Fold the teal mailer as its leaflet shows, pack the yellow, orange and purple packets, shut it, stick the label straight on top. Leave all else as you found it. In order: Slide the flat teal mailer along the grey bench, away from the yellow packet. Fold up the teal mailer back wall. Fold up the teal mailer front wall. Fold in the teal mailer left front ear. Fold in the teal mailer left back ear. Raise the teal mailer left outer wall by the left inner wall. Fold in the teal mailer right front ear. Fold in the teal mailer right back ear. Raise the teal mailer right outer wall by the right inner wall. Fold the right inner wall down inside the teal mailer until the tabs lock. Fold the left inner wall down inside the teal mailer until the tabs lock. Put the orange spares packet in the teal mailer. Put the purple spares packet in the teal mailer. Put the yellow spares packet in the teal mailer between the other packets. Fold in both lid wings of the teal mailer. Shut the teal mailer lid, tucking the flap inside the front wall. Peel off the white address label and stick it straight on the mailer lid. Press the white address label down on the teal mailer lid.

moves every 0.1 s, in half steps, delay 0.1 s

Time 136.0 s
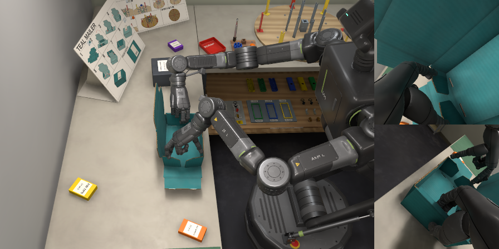C548 R500781508495599489520490403009t516537623i523563625m505560624r490540560l479539555e567743559 L503772456512597479599490509096t515512623i524396625m506393625r490460566l478461559e567729403

Rt501501500m501500500r500501497l500500498 L509506501
Rt501501500i500500501r500501499l500501499
Rt501501500m500499500r499502500
Rt501510497i499494498m499494498r499501501l500500501
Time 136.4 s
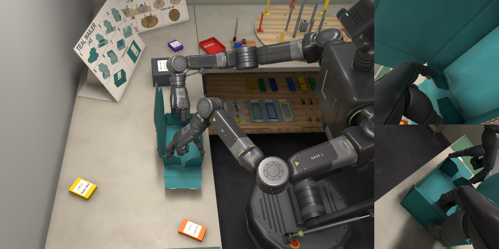C548 R500781508495599489520490403012t516536624i523565626m506561625r490541558l479541553e567743559 L504773456515596478599487509096t515512623i524396625m506393625r490460566l478461559e567729404

Rt502523490i498486495m499487494l500500501
Rt504535481i498480492m499482490r500500499l500500499 Lm501501501
Rt505532482i498483493r500501498 L501498498
Ri498483493m500484492l500501498
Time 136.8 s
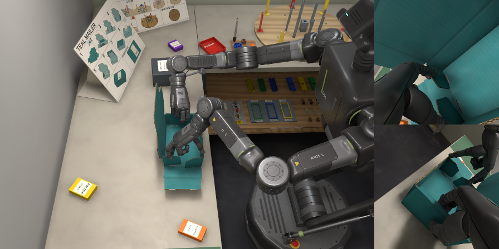C548 R500781508495599489520490403003t516541622i523561624m504557623r490542558l478541553e567743559 L504773456515596478599487509096t515512623i524396625m506394626r490460566l478461559e567729404

Rr500501498
Rl500501499
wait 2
L503498499
hold
Lm500500499
hold
L503494499t501498501i500502501m500502500
L503476499t500492501i500508500m500508500
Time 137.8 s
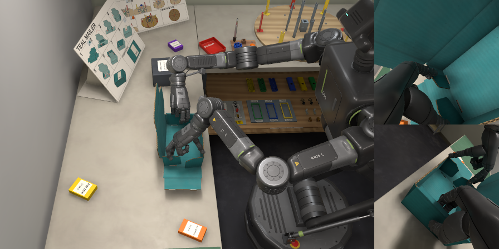C548 R500781508495599489520490403003t517541622i524561624m504557624r490543556l478542551e567743559 L504773456515596478599487509096t515512623i524396625m506394625r490460566l478461559e567729404

L501460498500504500500t500489501i500511500m500513500e495476497
L498466499501516503500t500488501i500510500m500512500
L497484498501530506500t500488500i500510500m500512500
L498496499503538507500t500488500i500512500m500512500
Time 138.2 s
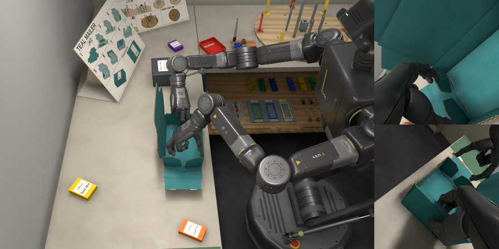C548 R500781508495599488520490403003t517541622i524561624m504557624r490543556l478542551e567743559 L503767456511597477599488499073t515498625i524410626m506409625r490460566l478461559e567726401

L498498496502542508500t500489500i500511500m500512500
L498498496502542508500t500488500i500511500m500512500
L497498498502542508500t500490500i500512500m500512500
L497498498503540507500t500491500i500505500m500510500
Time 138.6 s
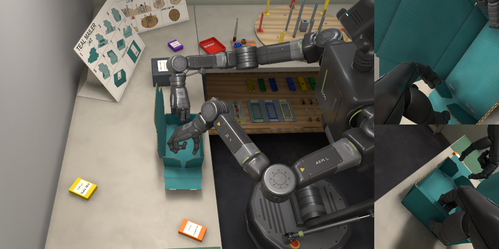C548 R500781508495599489520490403003t517541622i524561624m504557624r490543556l478542551e567743559 L502767456499597477595494470044t515484625i524425626m506424625r490460566l478461559e570727394

L498498496503540507500t500492500i500506500m500505500
L496498495502540508500t500497500m500503500
L496498495502540508500i500501500m500501500e513498473
L497498498502540508500t500495499i499504499m500504499r500500499
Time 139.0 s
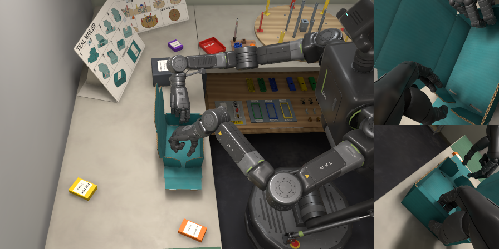C548 R500781508495599489520490403003t517541622i524561624m504557624r490543556l478542551e567743559 L500767455488597480583498445032t515478625i524430626m506430625r490460566l478461559e573728388

L495496497502540508500t500498500i500501500m500501500r499500500
L496498495503540507500
L496498495503540507500
Rt506530483i497482492m501484491 L496498495502542508500m500499500
